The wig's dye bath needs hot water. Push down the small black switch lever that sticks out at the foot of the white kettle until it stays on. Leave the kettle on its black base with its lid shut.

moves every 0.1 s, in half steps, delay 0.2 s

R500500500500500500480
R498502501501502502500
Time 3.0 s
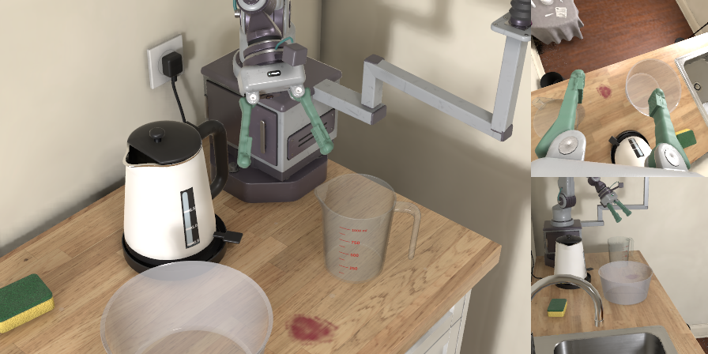C537 R507676492518573434403504477100

R493502502502506509464
R489504503504510516500
R484510504505514520474
R481518510509518523500
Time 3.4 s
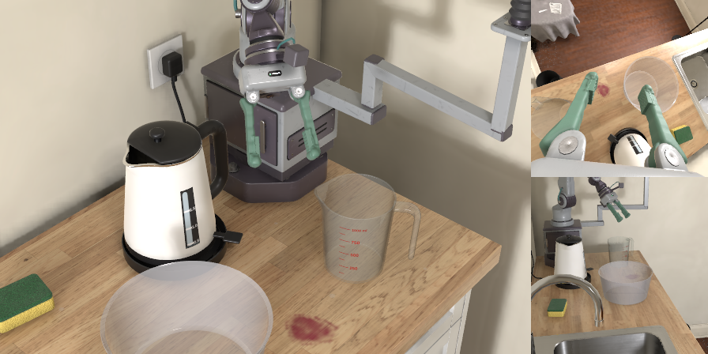C537 R506677493513574434402500480059

R481526512508520525500
R480534514508520527480
R477544517510520527500
R476556523512522526470
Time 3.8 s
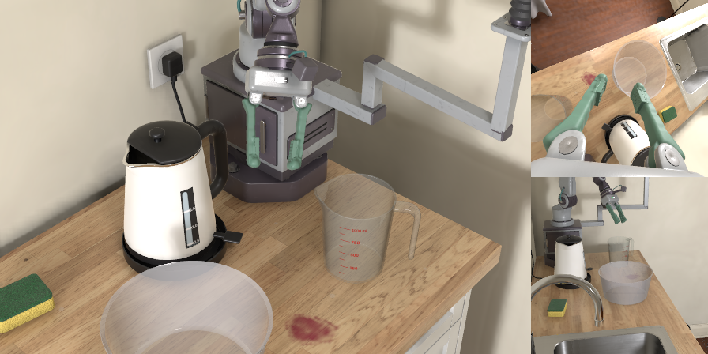C537 R502681495491579439402483493036

R476566529515522524500
R478576538517522523500
R478584546520520521500
R478586554520518517500
